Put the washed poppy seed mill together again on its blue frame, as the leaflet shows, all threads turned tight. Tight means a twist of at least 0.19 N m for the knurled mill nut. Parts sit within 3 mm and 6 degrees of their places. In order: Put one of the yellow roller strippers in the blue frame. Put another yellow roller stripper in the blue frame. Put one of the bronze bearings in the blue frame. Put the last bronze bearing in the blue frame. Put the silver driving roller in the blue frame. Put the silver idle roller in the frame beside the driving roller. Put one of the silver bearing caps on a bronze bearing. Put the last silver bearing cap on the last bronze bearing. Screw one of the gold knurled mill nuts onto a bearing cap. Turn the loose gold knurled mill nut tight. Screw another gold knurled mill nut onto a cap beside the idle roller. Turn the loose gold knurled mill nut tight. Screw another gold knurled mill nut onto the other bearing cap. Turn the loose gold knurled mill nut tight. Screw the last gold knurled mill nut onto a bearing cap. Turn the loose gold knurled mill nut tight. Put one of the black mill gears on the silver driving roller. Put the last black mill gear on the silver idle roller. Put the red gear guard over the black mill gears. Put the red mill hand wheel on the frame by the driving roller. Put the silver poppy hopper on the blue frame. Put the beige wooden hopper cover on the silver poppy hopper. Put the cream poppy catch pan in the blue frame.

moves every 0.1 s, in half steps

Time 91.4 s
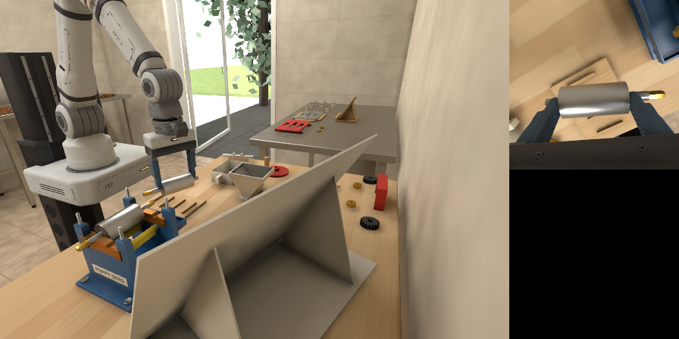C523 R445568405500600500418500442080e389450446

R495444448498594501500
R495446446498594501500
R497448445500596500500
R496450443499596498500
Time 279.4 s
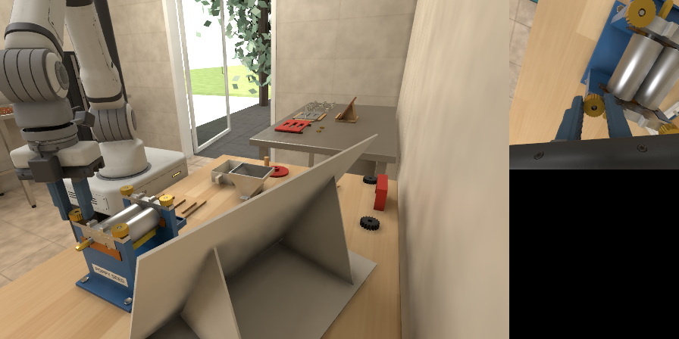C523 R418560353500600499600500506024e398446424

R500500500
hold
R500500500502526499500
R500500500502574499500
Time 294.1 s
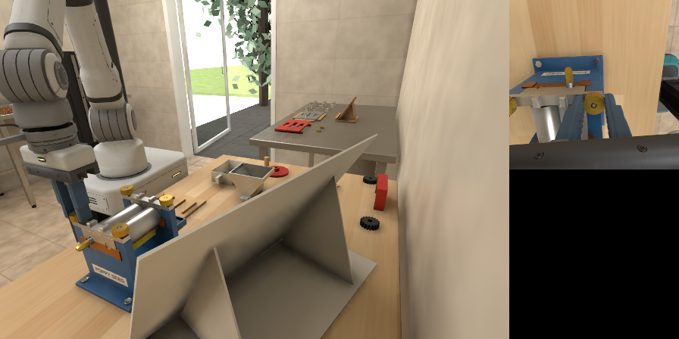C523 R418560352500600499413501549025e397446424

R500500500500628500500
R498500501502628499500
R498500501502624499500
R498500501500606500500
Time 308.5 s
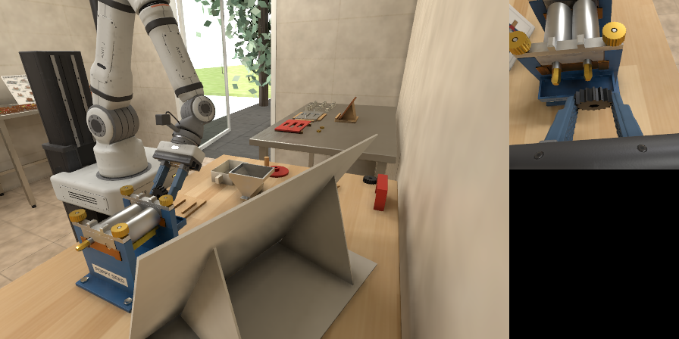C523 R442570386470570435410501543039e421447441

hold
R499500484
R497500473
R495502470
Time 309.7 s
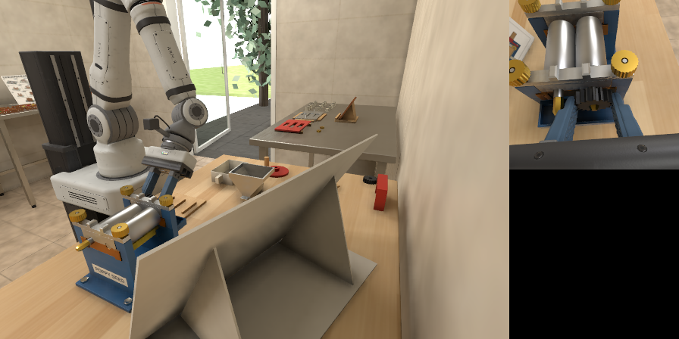C523 R439570376470570435410501543039e419447436

hold
R500498500
hold
hold
R500500500500500500510
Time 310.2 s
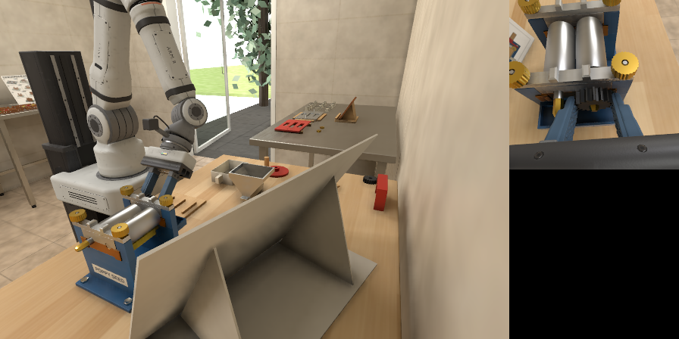C523 R439570376470570435410501543039e419447436

R500500500500500500506
hold
hold
hold
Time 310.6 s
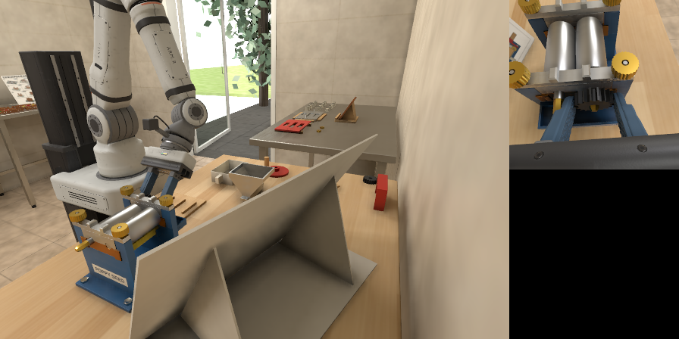C523 R439570376470570435410501543045e419447436

hold
hold
hold
R507496517
R516494535
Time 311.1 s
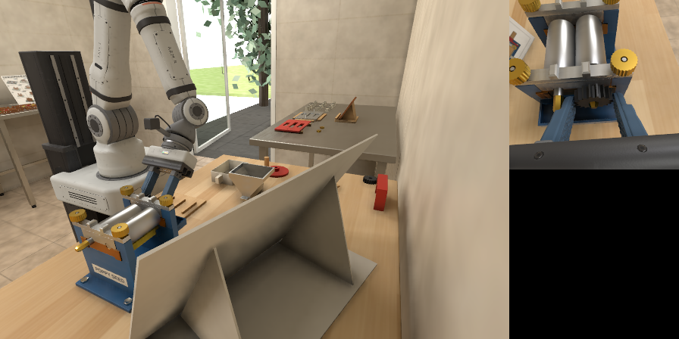C523 R440570378470570435410501543045e419447437

R527488552
R537484557499502498500
R559480562502504492500
R579480563506506487521
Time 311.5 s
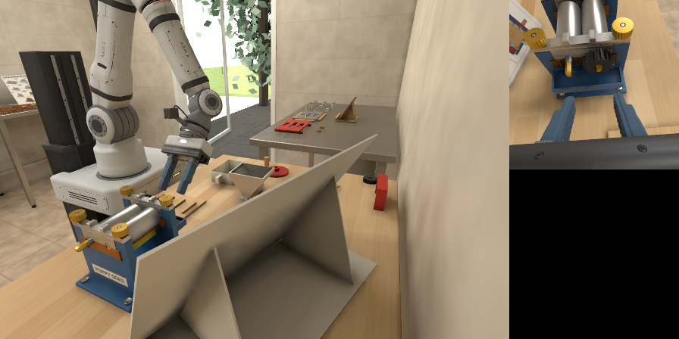C523 R450566390471571436410504544045e420446443

R597482561511510481500
R603488559512512475500
R607492557515514471500
R608496556515516471500
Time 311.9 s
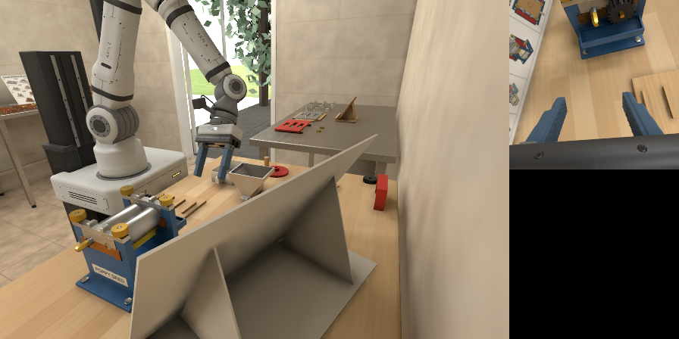C523 R470564402479581445416514553066e423447447

R611498552517516472500
R611500552519516474500
R611500552519516474500
R611500552519518474500
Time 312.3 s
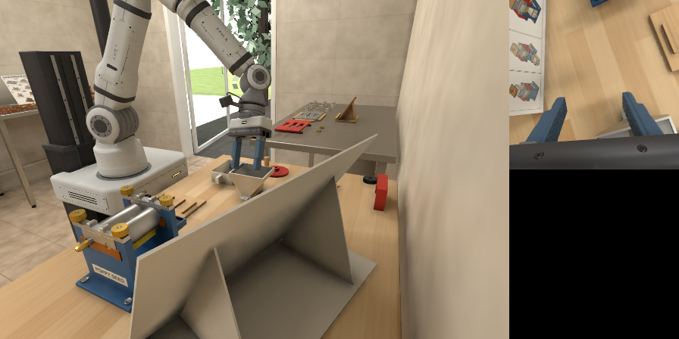C523 R492564412489589456426522564066e430450448

R612502551519518474500
R612504551519518474500
R612506551520518475500
R614506550520518475500
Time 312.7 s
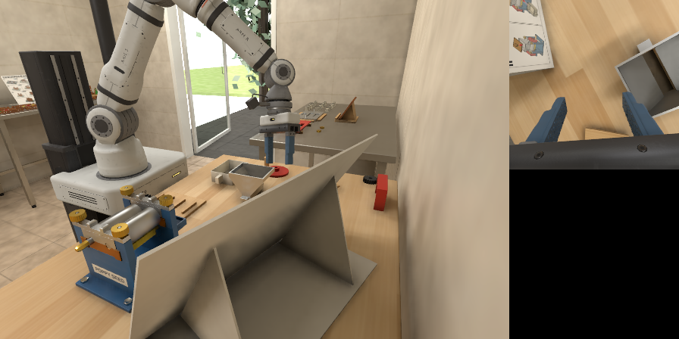C523 R515564422500595469439525575066e439454449

R613506548521518477500
R613508548521518477500
R613510548522520479500
R613512548522520479500
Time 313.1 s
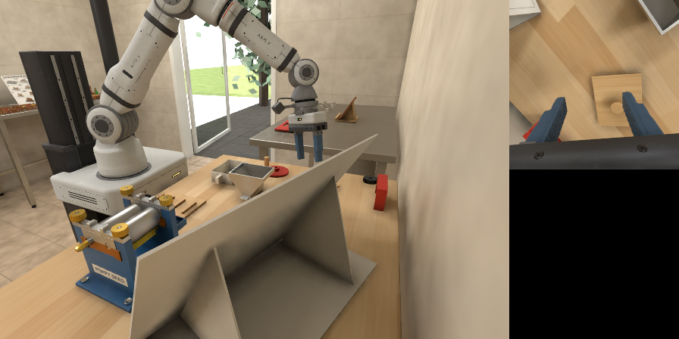C523 R538566432511598482453521586066e450462449

R613514545522520479500
R613514545523518480500
R612518546525518479500
R612522546526520481500
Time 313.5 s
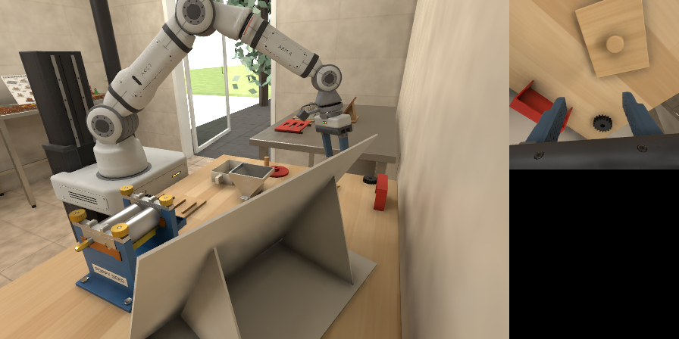C523 R560569441523597495467513594066e461472450

R611526545524520482500
R609532543523518485500
R599544538518512488500
R587552531512508490500
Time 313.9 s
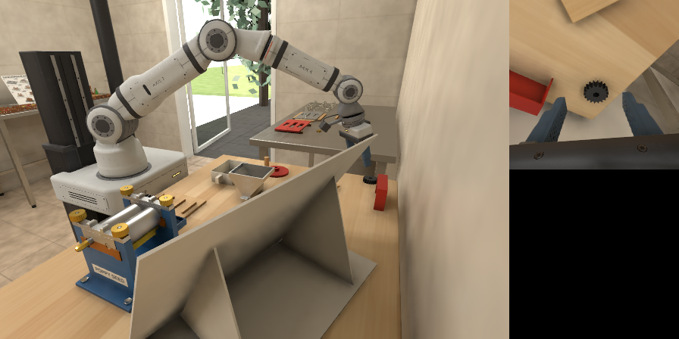C523 R581576450531595506478502597066e474488451

R558554519
R532548508502502496500
R512528500
hold
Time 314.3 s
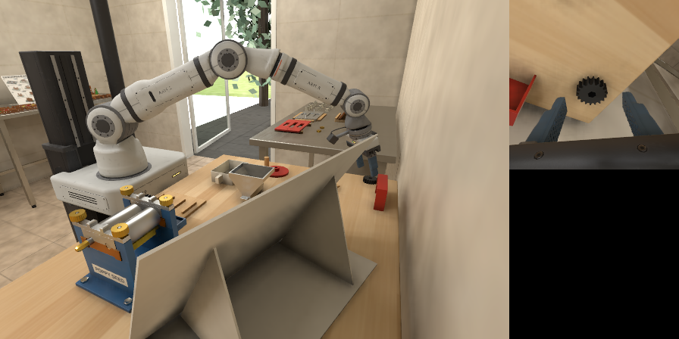C523 R587584452533594507479500598066e480500451

hold
hold
hold
R502502496500484500500
R502508496500468500500
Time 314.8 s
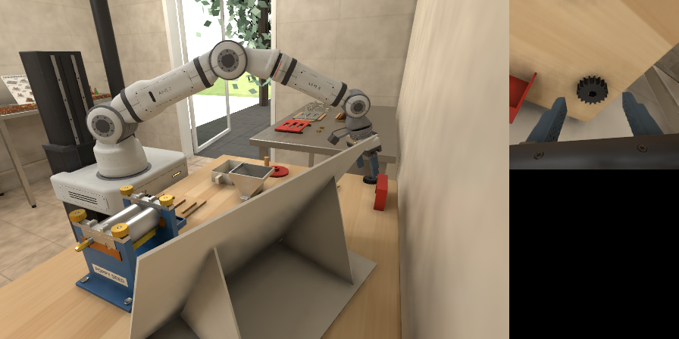C523 R588584451533594509472501596066e480500451

R507526496503458501500
R509544499503456501500
R507548500500470500500
R506538501500488500460
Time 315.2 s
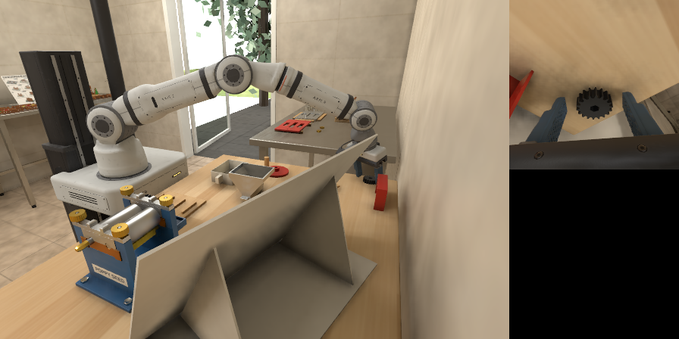C523 R589592451529594517450500587066e483509448

R502518503500498500460
R501506502500500500460
R499506503500500500460
R499506503500500500460
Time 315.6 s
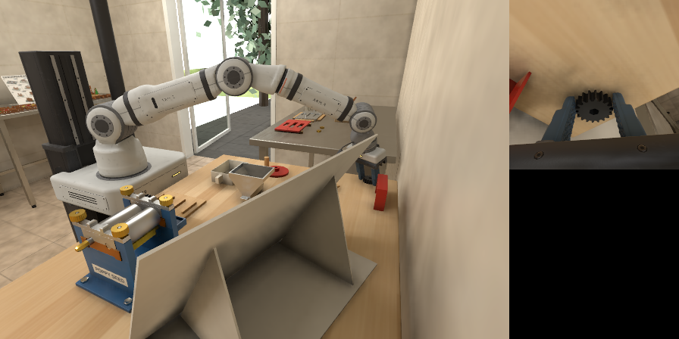C523 R589593451530594517449501586040e484510448

R500506500501500502460
R502506499501500502490
R502506499500502500490
R502506499500502500490
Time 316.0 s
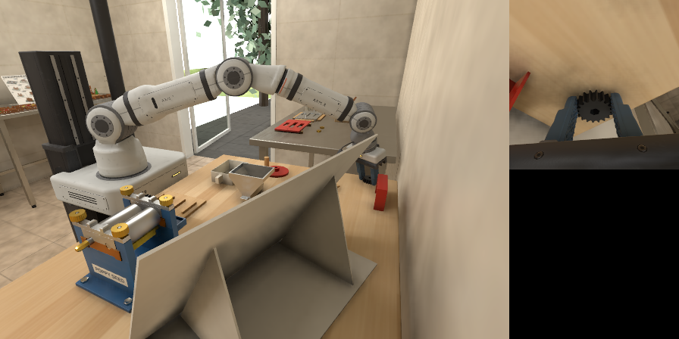C523 R589593451530594517450500586039e484510448

hold
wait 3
R499488498
R496470498
R479448490498498501500
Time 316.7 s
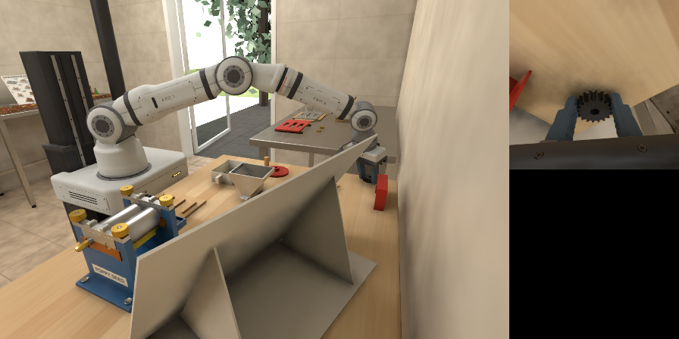C523 R589591451529594517450500587039e483509448

R455438479493494504500
R428440463483488511500
R407450453473480518500
R395458449468476524500
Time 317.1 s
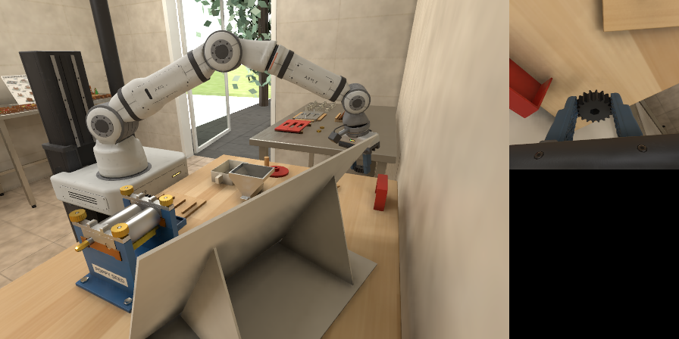C523 R576580445522597510443505582039e476492447

R389462448465474527500
R388464446465472530500
R390466445466472532500
R389468444467472534500
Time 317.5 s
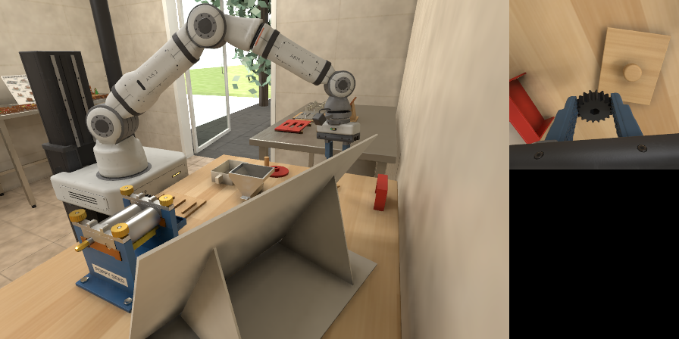C523 R554573435503599489427510568039e467479448

R389470444468472535500
R389470444470472539500
R389470444471474540500
R388474442473476539500
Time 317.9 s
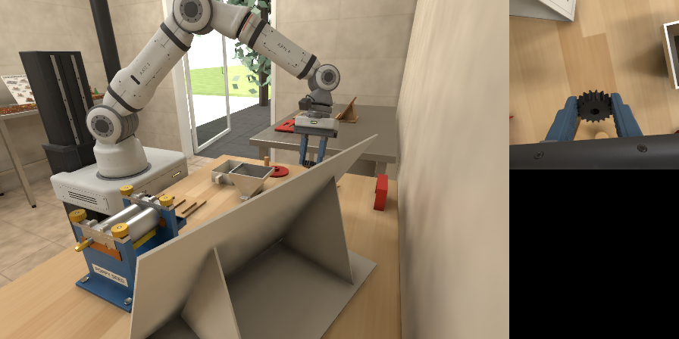C523 R531567424483593469414501552039e460470449

R388474442474476541500
R388474442475476543500
R389476444476476544500
R389478444479478545500
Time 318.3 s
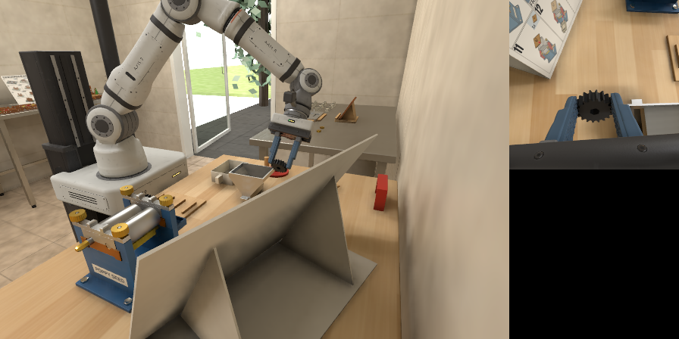C523 R509562413465579450409483538039e453464449

R388480442480480546500
R390482441480482546500
R390484441481484548500
R392486441481486548500
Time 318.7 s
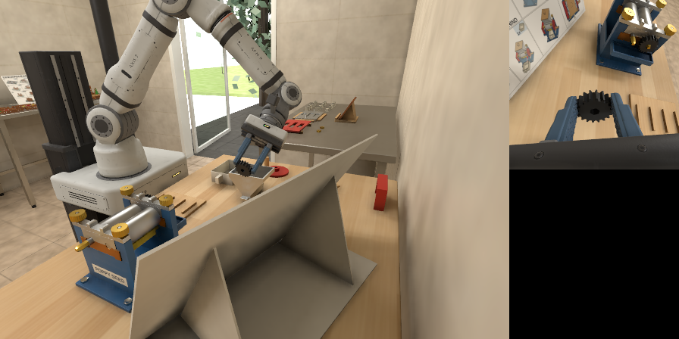C523 R486559402450559436414459530039e449461447

R394492440484486549500
R396500439484488549500
R398508440486492548500
R407524442488494537500
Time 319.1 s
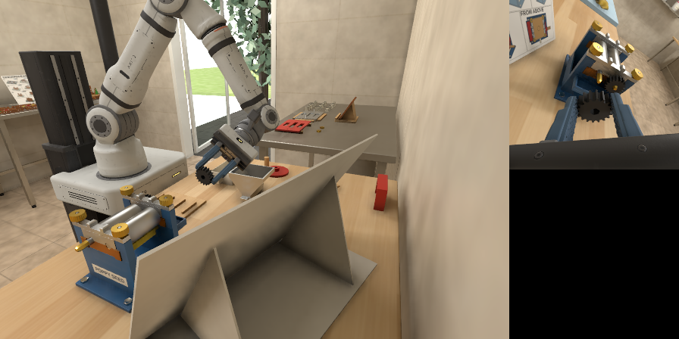C523 R465559390440533427429435529039e450462443

R421538444492496524500
R445542452496498512500
R470538465499500506500
R488522482
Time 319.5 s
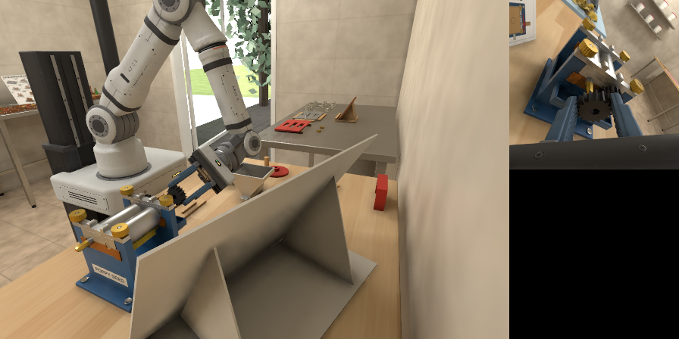C523 R453566381438524425437428530039e454468435

hold
hold
hold
hold
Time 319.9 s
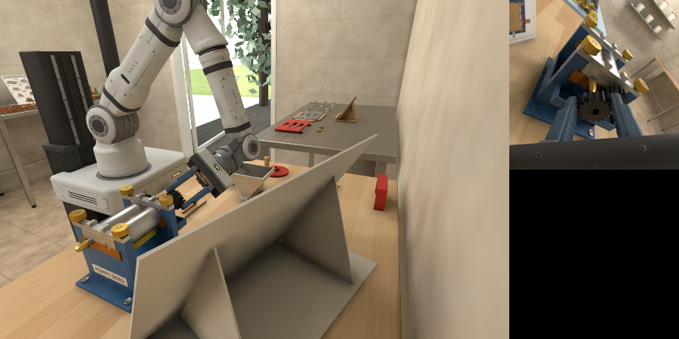C523 R452567380438524425437428530039e455468434

R498498489
R495498477502500499500
R494500476
R492500481
